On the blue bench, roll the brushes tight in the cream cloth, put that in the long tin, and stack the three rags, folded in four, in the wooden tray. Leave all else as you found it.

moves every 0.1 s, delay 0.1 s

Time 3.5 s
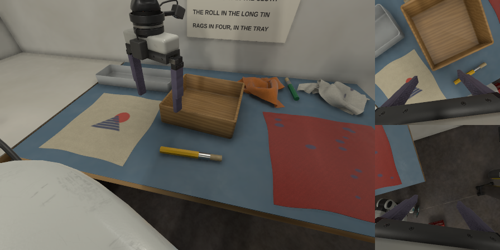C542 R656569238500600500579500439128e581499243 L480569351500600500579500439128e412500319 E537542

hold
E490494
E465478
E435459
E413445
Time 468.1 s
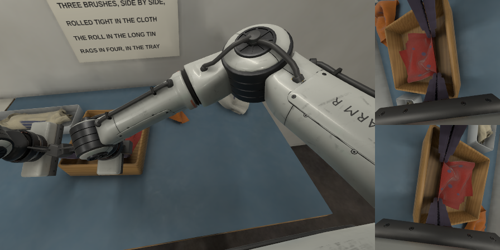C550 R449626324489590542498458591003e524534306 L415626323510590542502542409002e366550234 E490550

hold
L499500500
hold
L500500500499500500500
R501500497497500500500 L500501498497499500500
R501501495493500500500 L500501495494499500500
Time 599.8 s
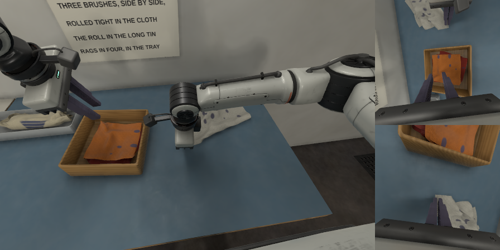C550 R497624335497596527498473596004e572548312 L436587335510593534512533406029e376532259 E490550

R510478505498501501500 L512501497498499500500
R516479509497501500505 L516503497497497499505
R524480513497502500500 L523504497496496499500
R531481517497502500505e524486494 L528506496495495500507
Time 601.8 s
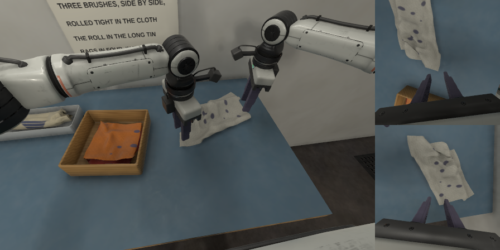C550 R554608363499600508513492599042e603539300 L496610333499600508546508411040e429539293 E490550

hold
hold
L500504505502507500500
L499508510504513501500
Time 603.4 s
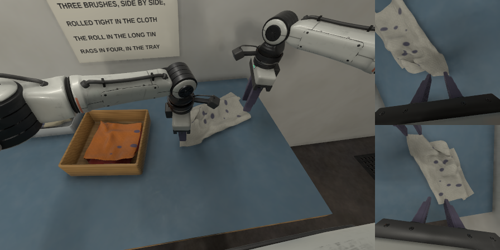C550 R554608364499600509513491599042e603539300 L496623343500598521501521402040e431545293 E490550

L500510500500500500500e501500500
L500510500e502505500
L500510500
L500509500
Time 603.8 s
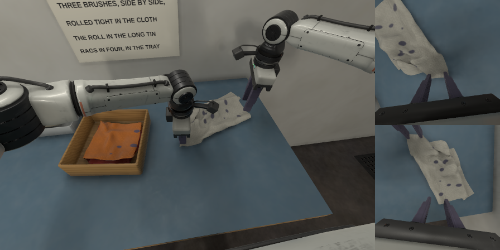C550 R554608364499600509513492599042e603539300 L496628343500598521501521402040e432547293 E490550

L500506500
hold
hold
R491501501499500500500 L500501488500502500500
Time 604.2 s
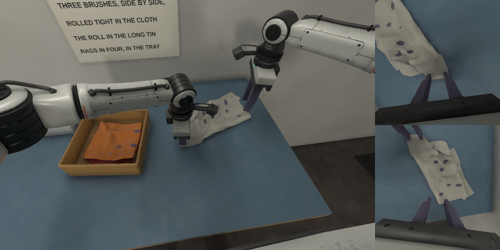C550 R554608364499600509513491599042e603539300 L496630343500598521501521402040e432548293 E490550

R481501501 L499501475499503500500
R476500501499500500500 L498501470499503500500
R477499501498500500500e483496510 L498501471499503500500
R477500500 L498502471499503500500
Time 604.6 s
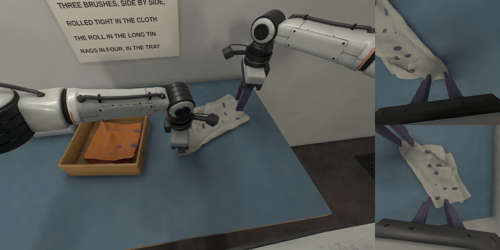C550 R546608364499600507513493599042e599539303 L495630333501598520497520402040e427547292 E490550

R477500501499500499500 L498502471499503500500
R476500500 L498502471498502501500e492498498
R476501499499500500500 L498502471498502501500e495496499
R476502499498500500500 L498502471498502500500
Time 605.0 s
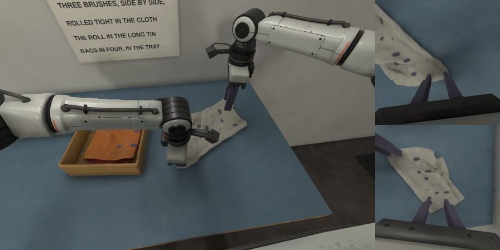C550 R536608364500600505513495599042e590538308 L494630320501598519493519402040e422547291 E490550

R475503499 L498502471498502500500
R474504499499500500500 L498502472498502501500
R474505499499500500500 L498502471498502501500
R474505499499500500500 L498502471498502500500
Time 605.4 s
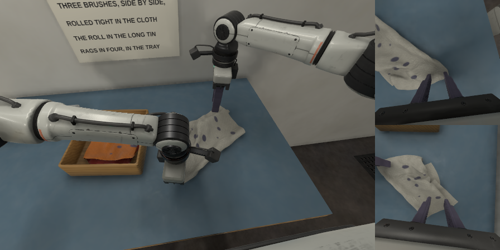C550 R524610364500600502513498599042e581539311 L494630307501599517490517402040e420547291 E490550

R473506499499500500500 L498502472
R473506499499500500500 L497502472498501500500
R475506498499500500500 L497502474
R485504499 L499501484499501501500
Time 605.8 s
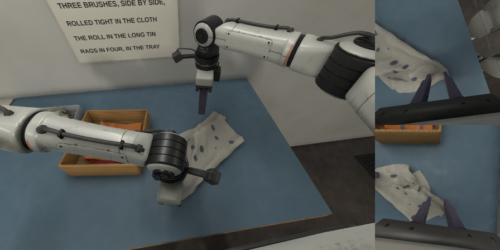C550 R513612363500600500513500599042e570541313 L492630295502599515488515402040e418548290 E490550

hold
hold
L500501500
R501501500500501500500
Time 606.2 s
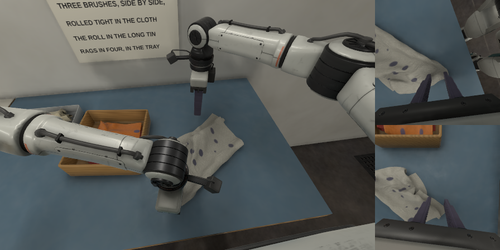C550 R510613363500600500513500599042e566541314 L492630292501599514487514402040e418549290 E490550

R506503502500507500500
R511505505500514500500
R513507506500516501500
R513507505500515501500e509501499
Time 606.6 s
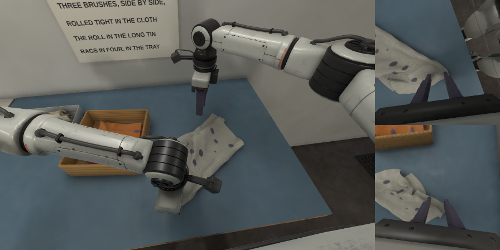C550 R513615364500600500527500596042e568542313 L492630292502599514487514402040e418549290 E490550

R512507505500514500500e506500499
R511507505500514499500e505501498
R510508504500512500500
R509508504500511500500
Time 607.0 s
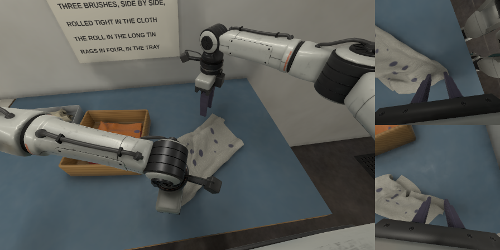C550 R519618366500600500548500588042e571543313 L492630292502599514487514402040e418549290 E490550

R508508503500510500500
R507508502500508500500
R506508502500507500500
R505508503500506500500
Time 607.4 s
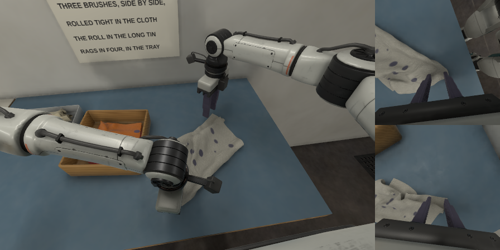C550 R522622368500600500560500580042e572545313 L492630292502599514487514402040e418549290 E490550

R503509502500504500500
R501509501
R500509500
R500509500
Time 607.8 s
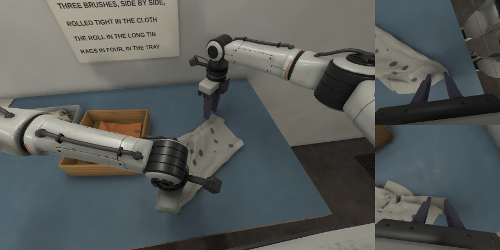C550 R523626368500600500564500577042e572547312 L492630292501599514487514402040e418549290 E490550

R500510500
R500510500
R500510500
R500510500
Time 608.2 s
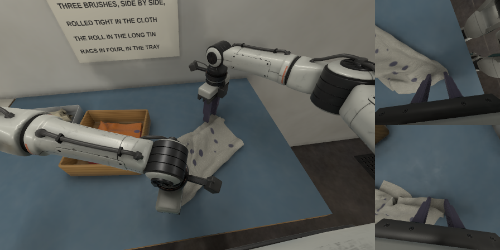C550 R523630368500600500563500577042e572549312 L492630292501599514487514402040e418549290 E490550

R500506500
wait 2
R500503500500500500496
hold
R500503500500500500496
hold
R500503500500500500496
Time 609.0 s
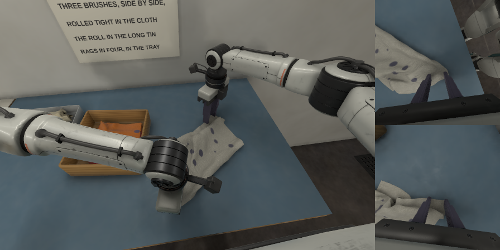C550 R523632369500600500564500577041e571550312 L492630292501599514487514402040e418549290 E490550

R500503500500500500497
hold
hold
hold
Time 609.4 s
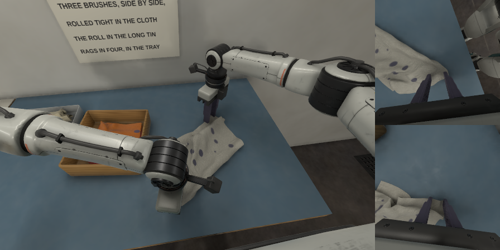C550 R523632369500600500564500577035e571550312 L492630292501599514487514402040e418549290 E490550

hold
R501503499500500500496
hold
R501503500500500500497
hold
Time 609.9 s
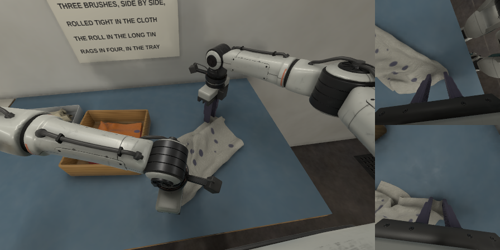C550 R523632368500600500564500577028e571550312 L492630292502599514487514402040e418549290 E490550

hold
hold
R500503500500500500496
hold
R500503499500500500497
